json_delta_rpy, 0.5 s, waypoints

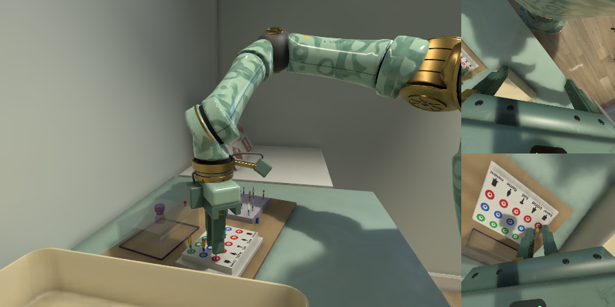R 461 -348 68, 0 0 -100, 0 100 0, 17. L 285 1 319, 0 0 -100, 0 100 0, 110. Base. Camera 611 65 335, -39 -89 -24, -92 40 0

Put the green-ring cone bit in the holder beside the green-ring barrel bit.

{"right": {"position": {"x": -46.8, "y": -50.3, "z": 27.1}, "rotation": {"roll": 0.0, "pitch": -0.2, "yaw": 0.1}}, "left": {"position": {"x": -0.8, "y": 0.3, "z": 0.5}, "rotation": {"roll": 0.0, "pitch": -0.1, "yaw": 0.0}}, "base": {"forward": -0.5, "left": -0.5, "turn_left": 0.0}}
